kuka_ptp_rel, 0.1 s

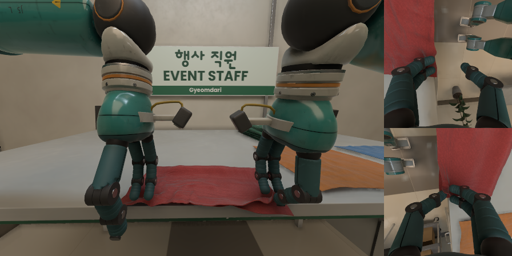R joints 86 60 -54 140 75 -102 95, 375 -136 827, 18 0 -98, 98 0 18, 4, tips 0 -11 144, 12 11 146, -12 10 146. L joints 109 57 -76 129 -84 84 -84, 345 82 830, -12 -1 -99, -99 0 12, 50, tips 0 34 146, 12 -33 147, -12 -33 147. Torso joints 376. Base. Head 0 9. Camera 187 0 958, 99 0 -15, 0 -100 0

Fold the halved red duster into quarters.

R: PTP_REL {A1 -0.02, A2 -0.06, A3 0.21, A4 -0.26, A5 1.15, A6 -0.04, A7 -0.06}
R: GRIP(20.1)
R: SET_thumb({thumb_x 0.0, thumb_y 4.3, thumb_z -0.9})
R: SET_index({index_x 0.0, index_y -3.8, index_z -0.2})
R: SET_middle({middle_x 0.0, middle_y -1.9, middle_z 0.1})
L: GRIP(50.0)
